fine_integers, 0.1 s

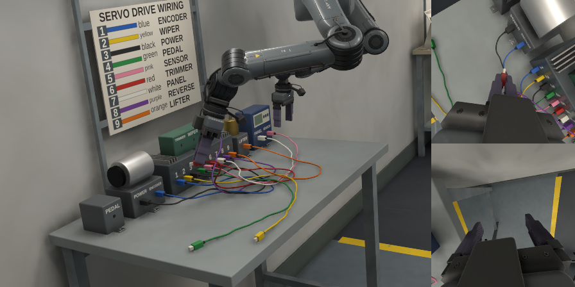R 221 -238 847, 9 -2 -100, -29 -96 -1, 94. L 309 584 957, 37 21 -91, 49 -87 0, 11. Base. Camera -197 2014 1411, 29 -92 -27, -96 -27 -11
22143,-23794,84710,30988,-4670,1484,9400,30928,58407,95747,-28680,-7411,-6329,1081,0,0,0

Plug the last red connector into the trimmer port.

22145,-23802,84716,30987,-4670,1489,9400,31015,55886,95947,-29469,-5190,-6508,0,9,-2,-2
